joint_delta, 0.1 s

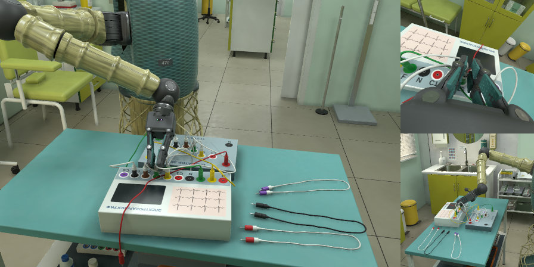R joints 109 34 57 121 38 84 118, 779 -129 124, 78 -27 -56, -33 -94 0, 12. Torso joints 590. Camera 1601 -224 664, -85 23 -48, 25 97 2

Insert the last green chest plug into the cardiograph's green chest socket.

R494500498496501492499488
